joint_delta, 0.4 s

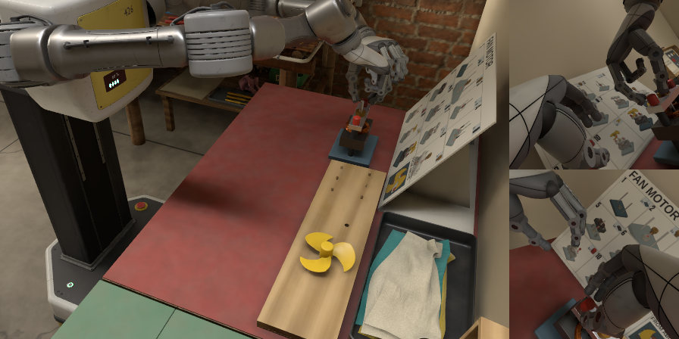R joints 102 17 -90 87 64 -62 81, 659 209 129, 0 0 -100, 93 38 0, 23, tips 15 31 135, 26 70 136, 7 70 135, -11 44 71. L joints 26 68 -18 102 124 -27 -43, 690 325 120, 45 -58 -69, -54 43 -72, 39, tips 14 -23 134, 25 -79 136, 7 -79 135, -11 -80 132. Torso joints 564. Base. Camera 785 -778 677, -30 72 -63, 92 39 1

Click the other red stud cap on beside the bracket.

R496497498498495502502498t501503500i500498500m500498500r500500499 Lt500500500m500500500 B500500500
